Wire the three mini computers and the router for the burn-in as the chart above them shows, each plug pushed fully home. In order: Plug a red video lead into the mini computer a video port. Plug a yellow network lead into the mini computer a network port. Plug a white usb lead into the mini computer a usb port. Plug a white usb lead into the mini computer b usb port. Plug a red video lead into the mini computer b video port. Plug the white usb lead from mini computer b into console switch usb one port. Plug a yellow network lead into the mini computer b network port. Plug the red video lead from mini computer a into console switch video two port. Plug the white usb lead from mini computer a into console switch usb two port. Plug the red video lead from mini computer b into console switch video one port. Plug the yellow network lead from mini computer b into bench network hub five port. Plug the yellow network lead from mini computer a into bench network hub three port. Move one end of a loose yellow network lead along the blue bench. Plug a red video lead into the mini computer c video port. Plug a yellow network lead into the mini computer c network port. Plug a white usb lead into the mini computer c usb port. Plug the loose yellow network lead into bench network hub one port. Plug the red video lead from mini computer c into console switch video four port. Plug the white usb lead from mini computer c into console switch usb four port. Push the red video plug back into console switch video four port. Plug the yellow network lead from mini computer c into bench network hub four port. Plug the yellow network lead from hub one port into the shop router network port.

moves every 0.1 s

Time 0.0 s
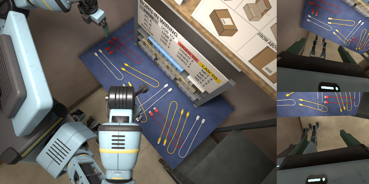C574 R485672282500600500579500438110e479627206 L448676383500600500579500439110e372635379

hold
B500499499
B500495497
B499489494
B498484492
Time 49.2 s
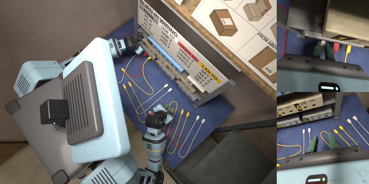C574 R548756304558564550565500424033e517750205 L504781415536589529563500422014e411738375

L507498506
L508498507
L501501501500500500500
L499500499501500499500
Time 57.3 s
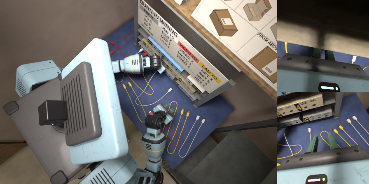C574 R548756304558564550565500424033e517750205 L537781377527594522564500423014e446730356

L504501505
L499502500502500497511
L498501499
L498502499501500499500
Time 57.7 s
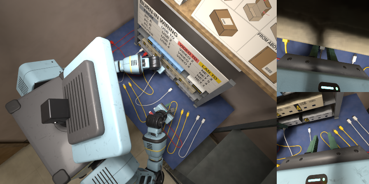C574 R549756305558564550565500424033e517750205 L537781377529593524564499423025e444732357

hold
L498499499501501500512
L491494498500505500500
L483488498500510500500
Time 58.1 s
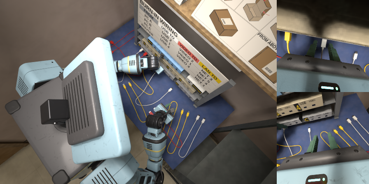C574 R549756304558564550565500424033e517750205 L534780377530593523560500420037e442734358

L474486502500520500500
L469488505500529500500
L467492509500534500500
L467494510500535499500e460497531
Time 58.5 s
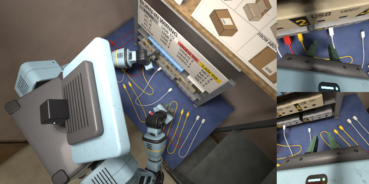C574 R549756305558564550565500424033e517750205 L521775379538592509522500402037e426737368

L467495512500535500500e462493529
L466495513500535500500
L466497514499535500500
L465498515499535500500
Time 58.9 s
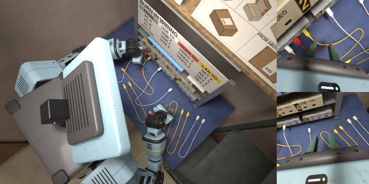C574 R549756304558564550565500424033e517750205 L506773384538592489471500404037e411734379

L465498516499535500500
L465498516500534500500
L465499517500534500500
L464501517499535500500
